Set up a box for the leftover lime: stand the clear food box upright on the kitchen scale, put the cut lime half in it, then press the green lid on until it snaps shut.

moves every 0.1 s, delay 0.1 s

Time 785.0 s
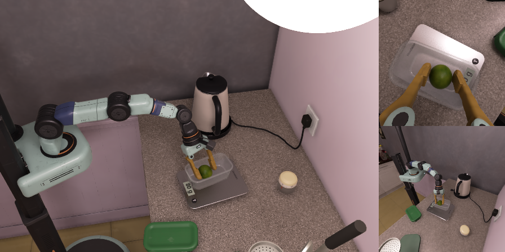C544 R513757456534589469418512444047e444691469

R501510499
R501507499
R501504500
R500503500500500500510
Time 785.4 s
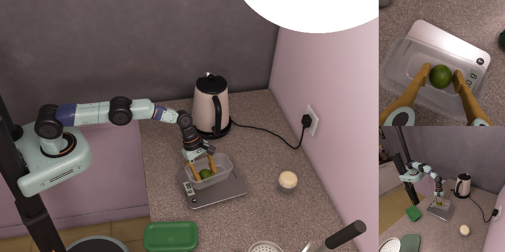C544 R514761456535589469418512444047e445694469

R500501500
hold
hold
hold
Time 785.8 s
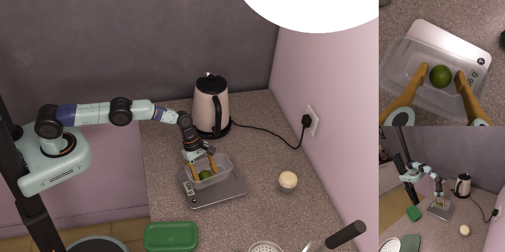C544 R514761456535589469418512444057e445695469

hold
R499496500
R499490500
R498481501
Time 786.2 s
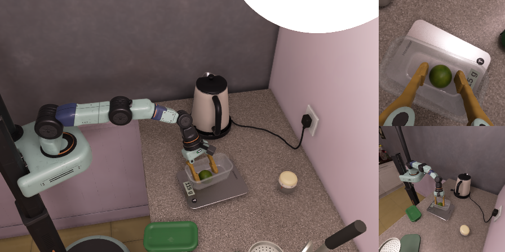C544 R514760456535589469418512444057e445694469

R497473502
R496468502
R496469501
R495476498500499500500
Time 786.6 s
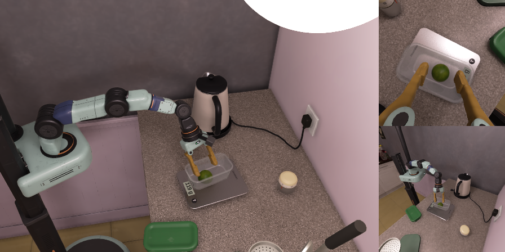C544 R513749457535588469418512444057e443686469

R494484493500497501540
R491489484500493502540
R487491475500490503540
R483490467501487504540
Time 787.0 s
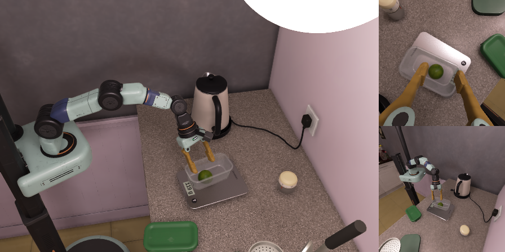C544 R509741451535589472424510436069e439674464

R480489461501485505530
R477489459500484505500
R477490459499483504500
R478493460499482503500
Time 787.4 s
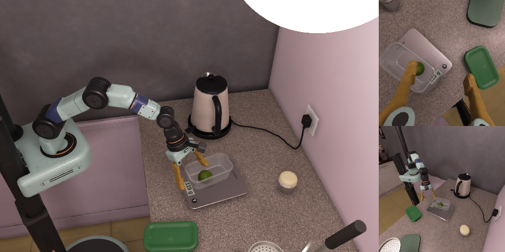C544 R501737436535591480437507422099e434667456

R479497461498482502500
R480501464497482500500
R481504468497483498500
R485505475497487497500
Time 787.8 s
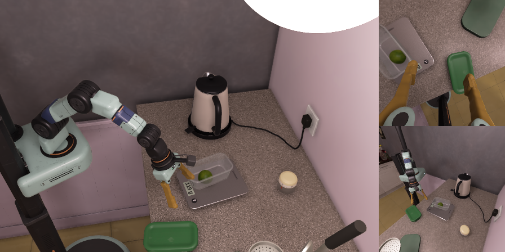C544 R492737419540591489462505408099e426662445

R490505482497490497500
R492505487497491497500
R492506488498492497500
R493507488498492497500
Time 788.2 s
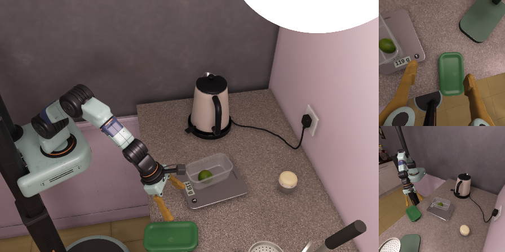C544 R488739413545589491474504404099e424661442

R493508488498492496500
R493508488498492496500
R493508489498492496500
R495511489498492496500
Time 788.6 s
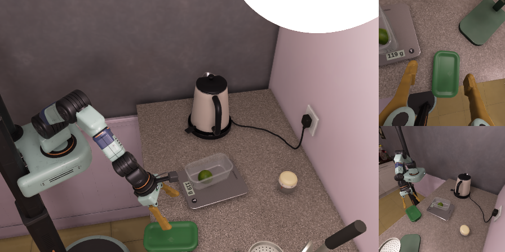C544 R486742408551586495485503401099e423662437

R496515489498492497500
R497517489498493497500
R497518490498493497500
R501523493498495497500
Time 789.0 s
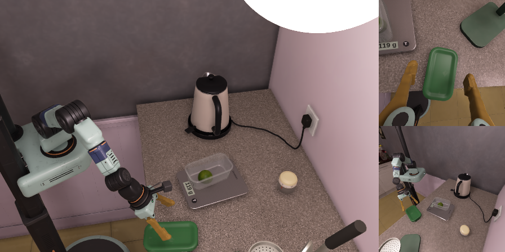C544 R484748403555583499496501400099e422667432

R505526496499497498500
R506522498
R504514500499499500500
R502506500
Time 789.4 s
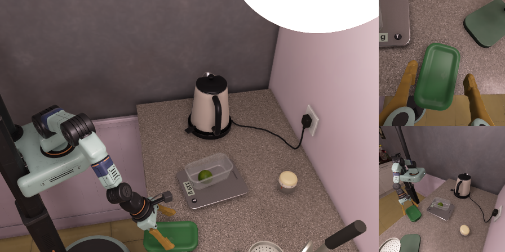C544 R486758401557582500500500400099e425674427

hold
R500500500
hold
hold
R502504501
